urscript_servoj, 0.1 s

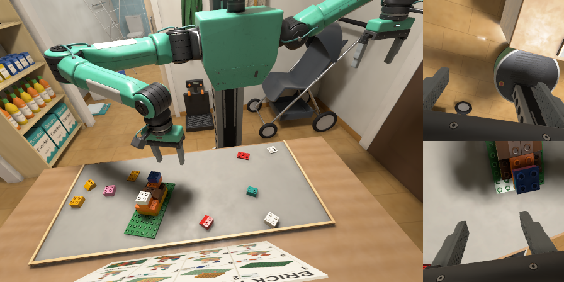R joints 101 66 -105 117 -89 83 72, 500 -334 134, 1 1 -100, -37 -93 -1, 66. L joints -7 116 25 126 -60 88 -137, 398 369 321, 0 0 -100, 0 -100 0, 110. Torso joints 616. Base. Camera 954 -251 567, -76 9 -65, 17 98 -7
servoj([1.7552, 1.1516, -1.8257, 2.0490, -1.5461, 1.4491, 1.2653]) # right
rq_move(101) # right
servoj([-0.1253, 2.0189, 0.4388, 2.1953, -1.0412, 1.5352, -2.3987]) # left
rq_move(0) # left
set_torso([0.616])
set_base([0.000, 0.000, 0.0000])

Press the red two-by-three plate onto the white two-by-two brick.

servoj([1.7533, 1.0447, -1.8329, 2.1283, -1.5523, 1.4243, 1.4746]) # right
servoj([-0.1233, 2.0195, 0.4402, 2.1936, -1.0385, 1.5377, -2.3994]) # left
set_torso([0.613])
set_base([0.000, 0.000, -0.0002])
